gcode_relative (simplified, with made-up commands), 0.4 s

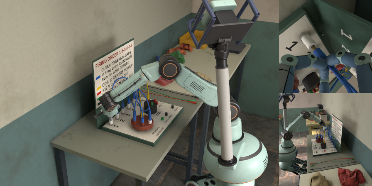R 578 142 107, 37 -62 -69, 36 -59 72, 2, tips 0 -6 127, 11 3 132, -10 3 132. Base. Camera -289 1432 1048, 41 -78 -47, -88 -47 0

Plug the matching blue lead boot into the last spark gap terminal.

G91 G1 X0.9 Y2.0 Z-2.1 A0.0 B0.0 C0.0 S0.0
